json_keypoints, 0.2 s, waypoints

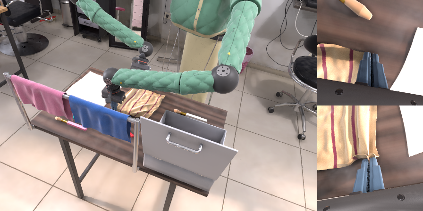R 492 -104 782, 55 17 -82, 28 -96 -1, 2. L 728 -54 777, -1 0 -100, 28 -96 0, 2. Camera 1330 587 1653, -62 -38 -69, -60 80 10
{"right": {"points": [425.8, -123.9, 879.5, 489.1, -93.3, 781.7, 495.2, -114.3, 781.5]}, "left": {"points": [729.2, -54.5, 897.5, 731.1, -64.9, 777.4, 724.9, -43.9, 777.5]}}

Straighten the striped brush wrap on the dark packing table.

{"right": {"points": [423.7, -123.3, 880.8, 485.7, -92.5, 782.1, 492.1, -114.5, 782.0]}, "left": {"points": [734.5, -52.8, 898.0, 737.4, -63.9, 778.0, 730.9, -41.0, 778.1]}}
